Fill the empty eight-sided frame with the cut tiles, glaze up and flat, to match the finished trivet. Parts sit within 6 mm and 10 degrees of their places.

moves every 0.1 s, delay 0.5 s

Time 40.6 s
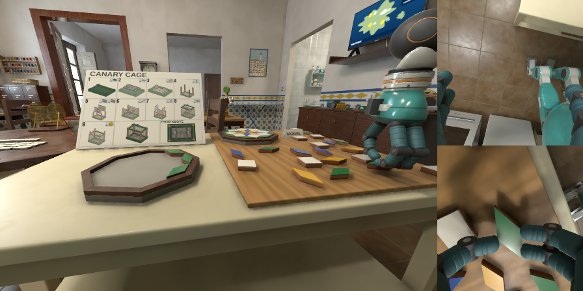C515 R582530326500600500471500404021t500480629i512518630m488518630e626443273 L398470244501600500595499532126t500575645i512426647m488426647e368445184 E481516

R449500510500497500500m500496498
R448499510500497500500
R448500509500498501500
R449500510500498501500
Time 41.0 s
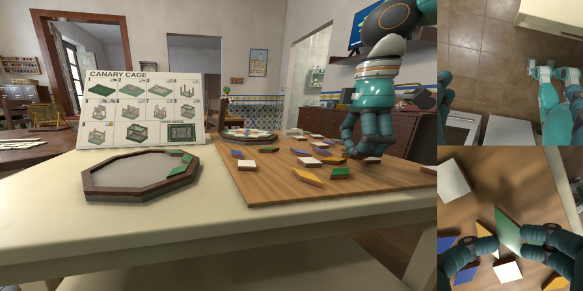C515 R566526330500600500474500403020t500480630i512518631m488518631e621447284 L398470244501600500595499532126t500575645i512426647m488426647e368445184 E481516

R449500510500497500500
R449500509500497500500
R449499509500497501500e457505528
R449499510e454504524
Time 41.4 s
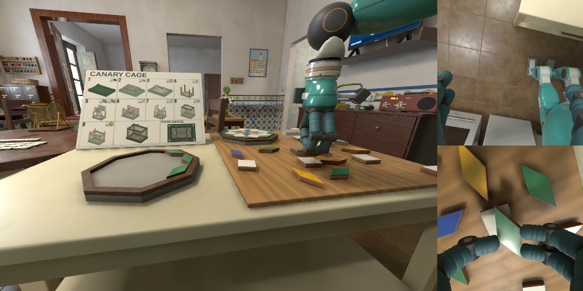C515 R544526334500600500478500403020t500480630i512518631m488518631e609451302 L398470244501600500595499532126t500575645i512426647m488426647e368445184 E481516

R449500510501498500500e453504521
R449501509501497500500e451506518
R449499510501497500500e452506514
R448499510500497501500e449505511
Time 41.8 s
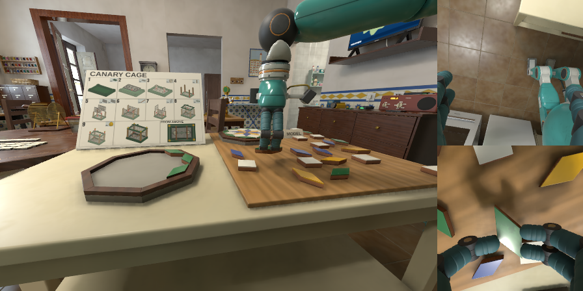C515 R522526338500600499482499402020t500480630i512518631m488518631e591454315 L398470244501600500595499532126t500575645i512426647m488426647e368445184 E481516

R449500509500497501500
R449500509
R449500509500498500500
R449499510500497500500
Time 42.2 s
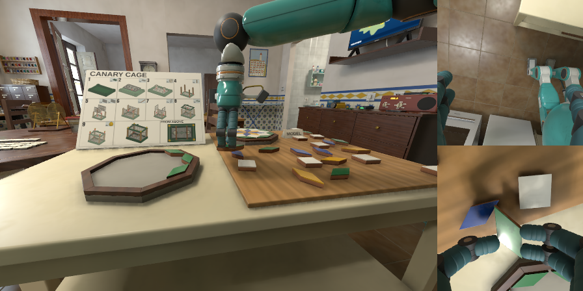C515 R499526343500600500485500401020t500480630i512518631m488518631e570456323 L398470244501600500595499532126t500575645i512426647m488426647e368445184 E481516

R451500510501497501500
R454501509501498501500
R461503507501498500500
R468504506501498500500
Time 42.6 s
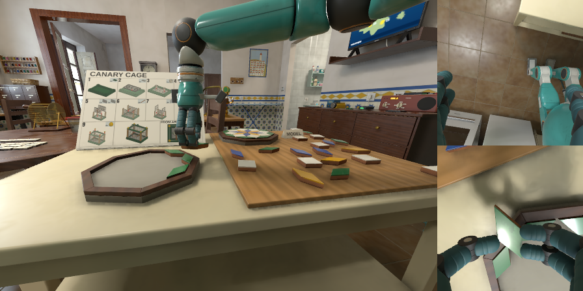C515 R477527347500600499489499401020t500480630i512518631m488518631e548459325 L398470244501600500595499532126t500575645i512426647m488426647e368445184 E481516

R477505505501498501500
R485505504
R493504503500499500500
R498502501
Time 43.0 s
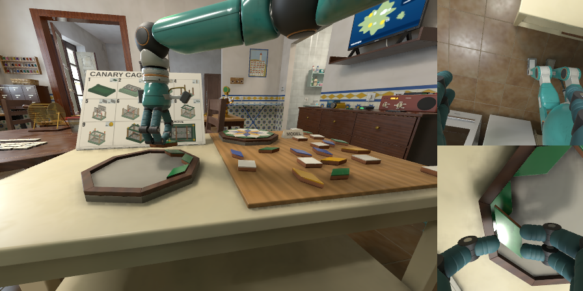C515 R459527350500600499492499400020t500480630i512518631m488518631e530462322 L398470244501600500595499532126t500575645i512426647m488426647e368445184 E481516

R500500500501500500500
hold
hold
R500502500
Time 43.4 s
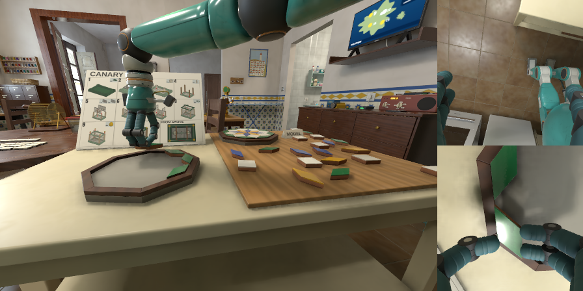C515 R450529352500600500495500400020t500480630i512518631m488518631e515465316 L398470244501600500595499532126t500575645i512426647m488426647e368445184 E481516

R500504499
R500507499e499500500
R500509500
R500508501
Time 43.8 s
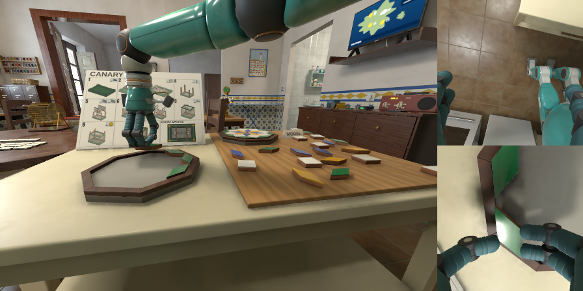C515 R450529352500600500495500400020t500480630i512518631m488518631e516465316 L398470244501600500595499532126t500575645i512426647m488426647e368445184 E481516

R500506501499501500500
R500502502
R500501501500500500500
R500500500
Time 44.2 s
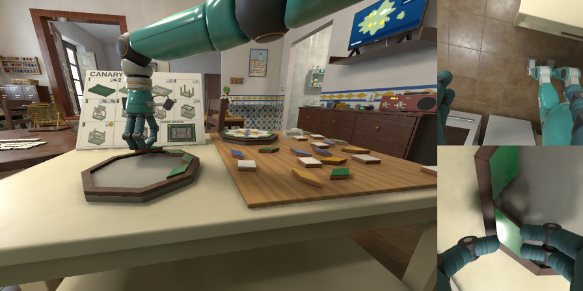C515 R450532352500600500495500400020t500480630i512518631m488518631e515466316 L398470244501600500595499532126t500575645i512426647m488426647e368445184 E481516

hold
Rt500504498i500496499
Rt500501500i500499500m500499500
Rt500499500i500501500m500501500
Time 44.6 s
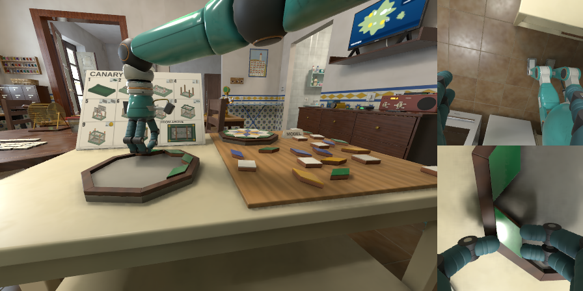C515 R450533352500600500495500400020t500480630i512518631m488518631e515467316 L398470244501600500595499532126t500575645i512426647m488426647e368445184 E481516

Rt500498500i500502500m500503500
Rt500497500i500503500
Ri500503500
hold
Rm500501500
R500499500
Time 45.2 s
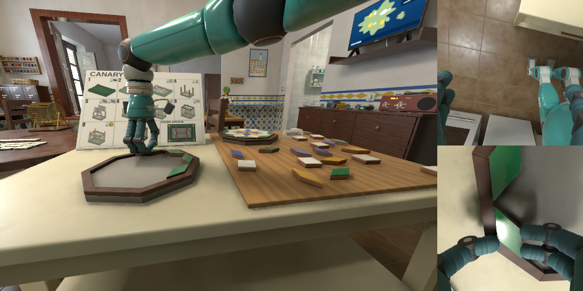C515 R450533352500600500495500400021t500480630i512518631m488518631e515467316 L398470244501600500595499532126t500575645i512426647m488426647e368445184 E481516

R500494500
R502488499
R512487497
R523491494500499500500
R533495491
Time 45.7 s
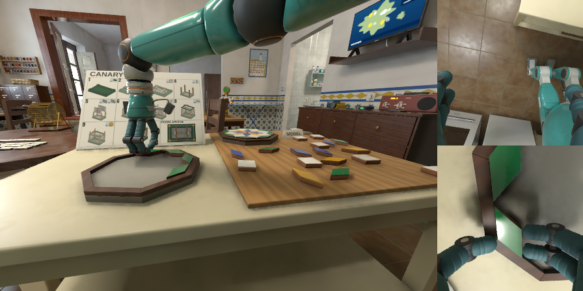C515 R450533352500600500495500400027t500477630i512521631m488521631e515467316 L398470244501600500595499532126t500575645i512426647m488426647e368445184 E481516

R540498488500498500500e550491516
R545499486e552492513
R548500485499498500500e554491508
R549500485499498500500e554492504
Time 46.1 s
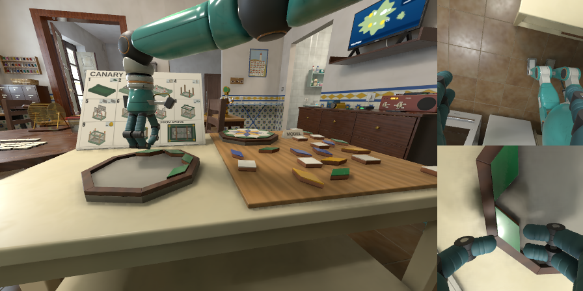C515 R454529352500600500495500400027t500477630i512521631m488521631e523463320 L398470244501600500595499532126t500575645i512426647m488426647e368445184 E481516

R549501485499498499500
R549501485499498499500
R548499486500498500500
R549501486500498500500
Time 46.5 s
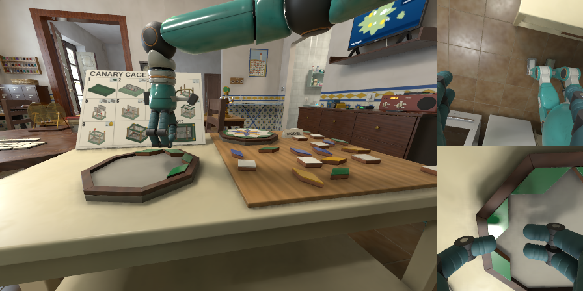C516 R475530351500600501497501400027t500477630i512521631m488521631e550461330 L402472250501600500595499532126t500575645i512426647m488426647e372446189 E481516

R549501486499498499500
R549500485499498499500e547493484
R549500485500498500500e545490481
R549500486500498500500
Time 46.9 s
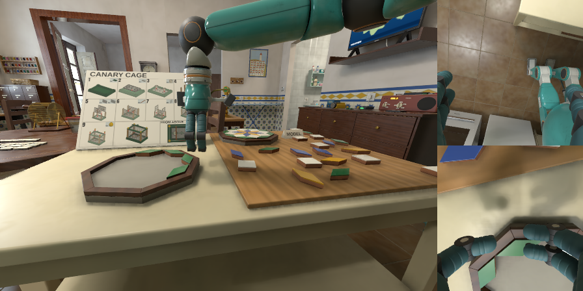C515 R492528340500600500500500400027t500477630i512521631m488521631e568458324 L398471244501600500595499532126t500575645i512426647m488426647e368445184 E481516

R549500486499498499500
R548501486499498499500
R548501486500498500500
R547501487500498500500
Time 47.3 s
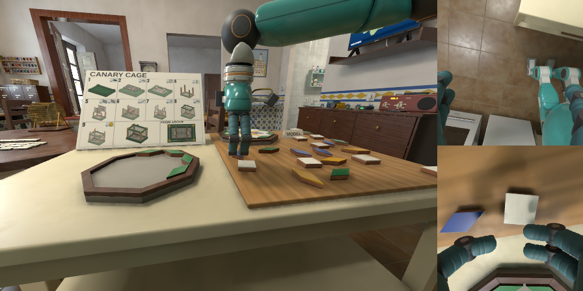C515 R514528333499600500503500400027t500477630i512521631m488521631e588455317 L398471244501600500595499532126t500575645i512426647m488426647e368445184 E481516

R544501487
R538502489499498499500
R531503491
R522504494500498500500
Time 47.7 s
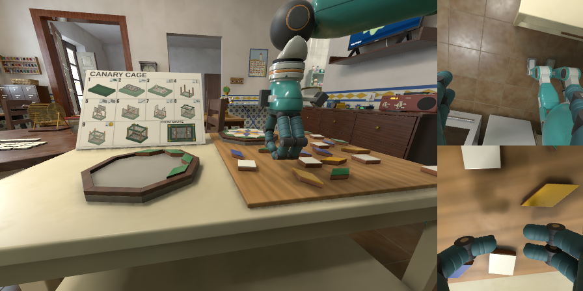C515 R535528327500600500506500400027t500477630i512521631m488521631e607452304 L398470244501600500595499532126t500575645i512426647m488426647e368445184 E481516

R515504496
R507503498
R502501499
hold
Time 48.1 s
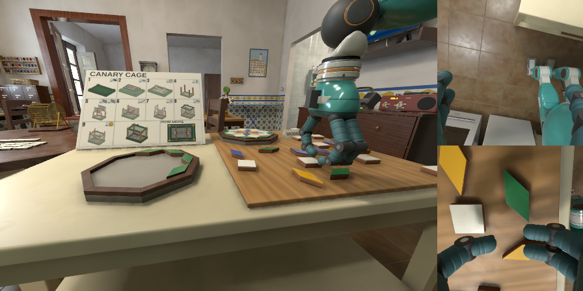C515 R553528322500600500509500400027t500477630i512521631m488521631e618448290 L398470244501600500595499532126t500575645i512426647m488426647e368445184 E481516

hold
R500505501
R501510502
R501511502
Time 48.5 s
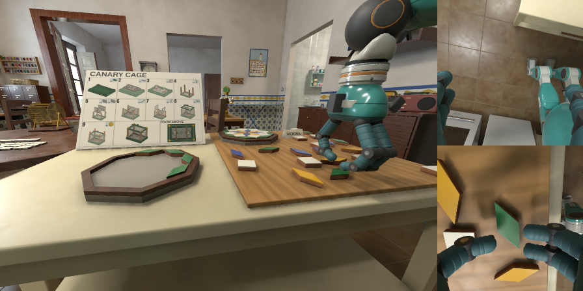C515 R558530320500600500510500401027t500477630i512521631m488521631e621447286 L398470244501600500595499532126t500575645i512426647m488426647e368445184 E481516

R500509501
hold
hold
R500500500
Rt500506500i500495500m500495500
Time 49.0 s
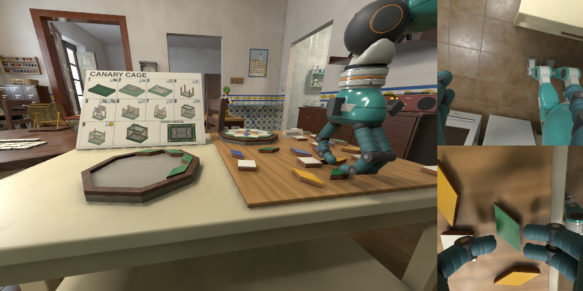C515 R558532320500600500510500401027t500477630i512521631m488521631e620448287 L398470244501600500595499532126t500575645i512426647m488426647e368445184 E481516

hold
Ri500495500m500495500
Rt500500499i500499499m500499499
Rt500502497i500498498m500498498
Ri500497498
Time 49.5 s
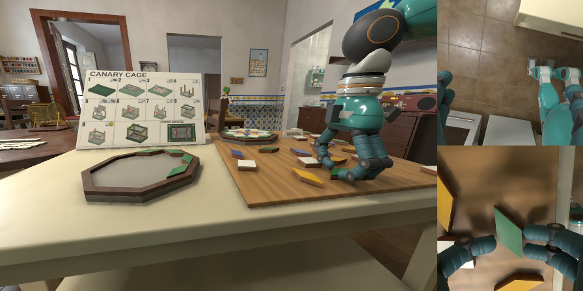C515 R558534321500600500510500401027t500477630i512521631m488521631e620449288 L398470244501600500595499532126t500575645i512426647m488426647e368445184 E481516

R500497500t500503498m500497499
R500490500
R494485499t500503499
R485484498500501500500t500504499i500497499m500497499
R473487497i500496499
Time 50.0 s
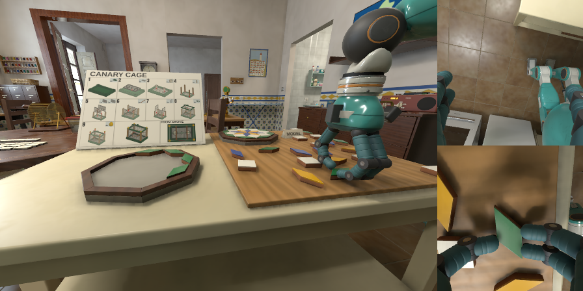C515 R558534321500600500510500401022t500480630i512519631m488518631e620448288 L398470244501600500595499532126t500575645i512426647m488426647e368445184 E481516

R462491495500502499500t500505498m500496499e480503529
R454495494m500496498
R449498494500502500500t500506497i500495498
R448500494499503501500m500495498
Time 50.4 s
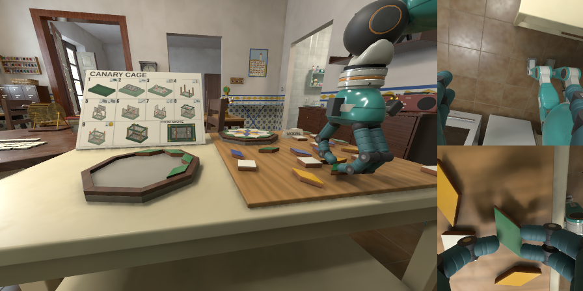C515 R556530320500600500510500400021t500480629i512518630m488518630e619448288 L398470244501600500595499532126t500575645i512426647m488426647e368445184 E481516

R447500494
R447500494500502500500
R447500494500502500500e448505529
R447500493500502500500e447502524
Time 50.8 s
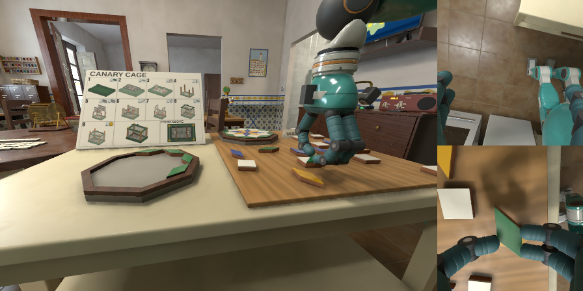C515 R542526319500600500508500400020t500480630i512518631m488518631e612449299 L398470244501600500595499532126t500575645i512426647m488426647e368445184 E481516

R447500493500502501500
R447500493500502501500
R447499494500503500500
R448499494
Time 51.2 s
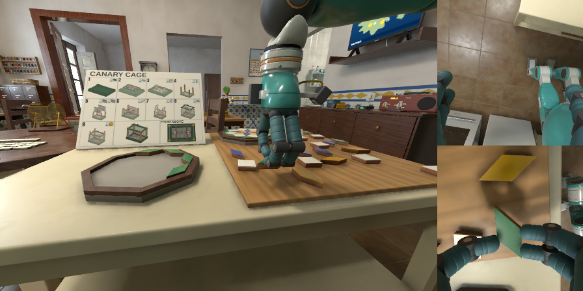C516 R521528321500600500504500400020t500480630i512518631m488518631e591456322 L402472250501600500595499532126t500575645i512426647m488426647e372447190 E481516

R450500494500502501500e448502502
R456502495500502501500
R463503496500502501500
R472504497500502501500
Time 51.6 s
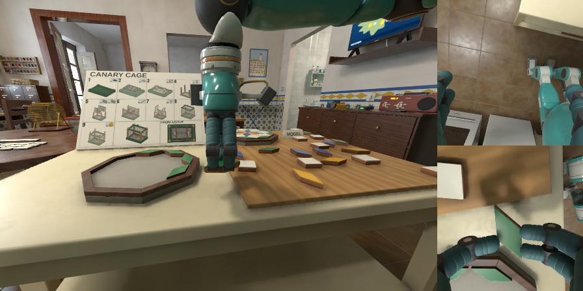C515 R494527313500600500501500400020t500480630i512518631m488518631e563457325 L398471244501600500595499532126t500575645i512426647m488426647e368445184 E481516

R481505498
R488504498500501500500
R495502499
hold
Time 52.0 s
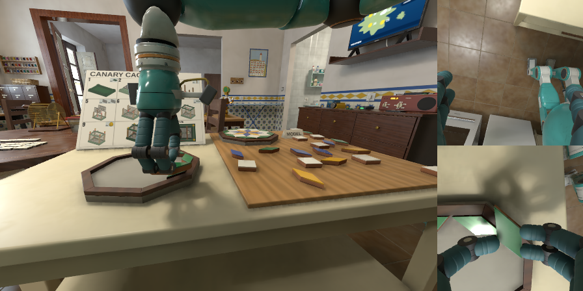C515 R475527311500600500498500400020t500480630i512518631m488518631e548457325 L398470244501600500595499532126t500575645i512426647m488426647e368445184 E481516

hold
hold
R499502501
R498504502
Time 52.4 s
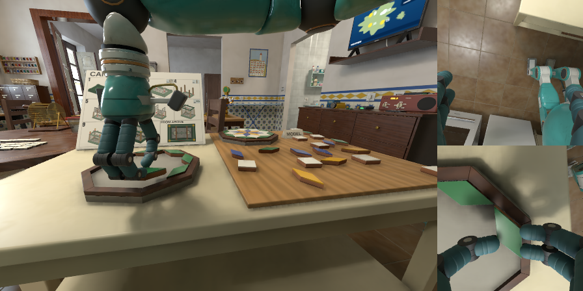C515 R465529310500600499495499400020t500480630i512518631m488518631e538460324 L398470244501600500595499532126t500575645i512426647m488426647e368445184 E481516

R499508502
R500510501
R500508500
R500505499
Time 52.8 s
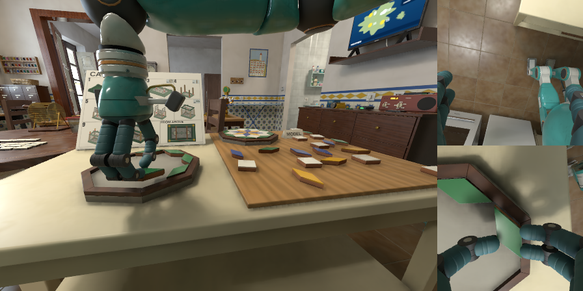C515 R465529310500600499495499400020t500480630i512518631m488518631e538460324 L398470244501600500595499532126t500575645i512426647m488426647e368445184 E481516

hold
R501501499
hold
hold
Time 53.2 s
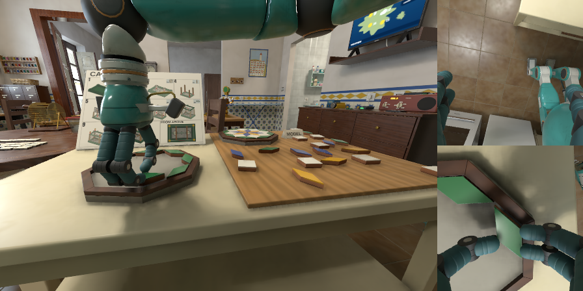C515 R465532311500600499495499400020t500480630i512518631m488518631e538462324 L398470244501600500595499532126t500575645i512426647m488426647e368445184 E481516

Rt500504498i500496498m500497498
Rt500501499i500499499m500499499
Rt500499500i500501500m500501500
Rt500498500i500503500m500502500
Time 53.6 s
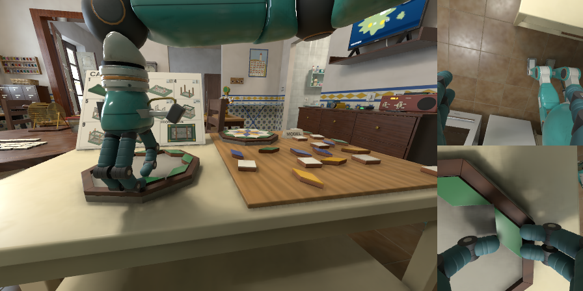C515 R465533310500600500495500400020t500480630i512518631m488518631e538462324 L398470244501600500595499532126t500575645i512426647m488426647e368445184 E481516

Rt500497500m500503500
Ri500503500m500503500
Rt500499500
hold
R500499500
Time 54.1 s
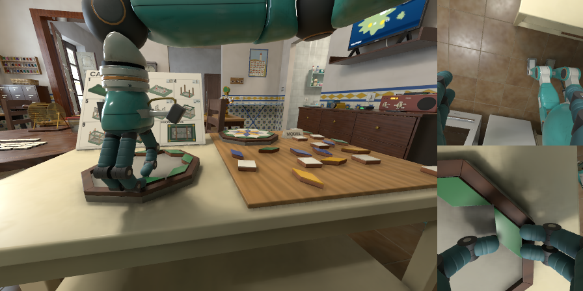C515 R465533310500600499495499400021t500480630i512518631m488518630e538462324 L398470244501600500595499532126t500575645i512426647m488426647e368445184 E481516

R500493500
R502488501t500497500i500504500m500504500
R512488503t500494500i500506500m500506500
R523492507m500506500e523490503
R533495510500499500500
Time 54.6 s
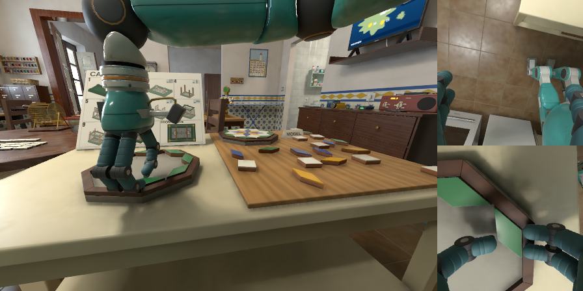C515 R465533310500600499495499400027t500477630i512521631m488521631e538462324 L398470244501600500595499532126t500575645i512426647m488426647e368445184 E481516

R540498512
R545499513500499500500
R548500514
R550500515500499500500e550495493
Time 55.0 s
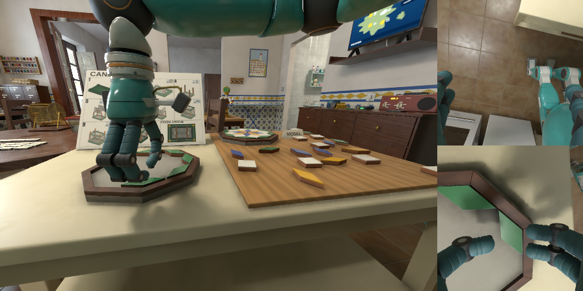C515 R470529312500600500495500400036t500473630i512526631m488526631e543459325 L398470244501600500595499532126t500575645i512426647m488426647e368445184 E481516

R549500515500498500500e549492489
R550500515 Le500499500
R549501515500499499500
R550502514500499499500
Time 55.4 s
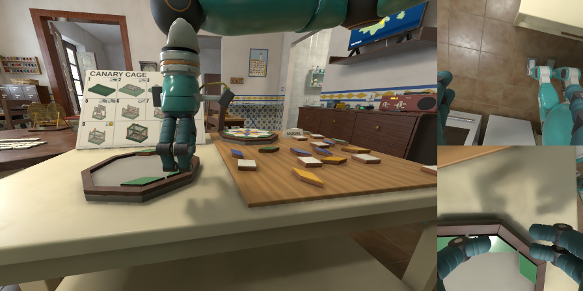C516 R491529321500600500497500400039t500472630i512527631m488528631e561459330 L402472250501600500595499532126t500575645i512426647m488426647e372447190 E481516

R548498515501499500500e542491477
R549500514500499500500e540491475
R548500514500498500500e536493474
R548501514e532495474
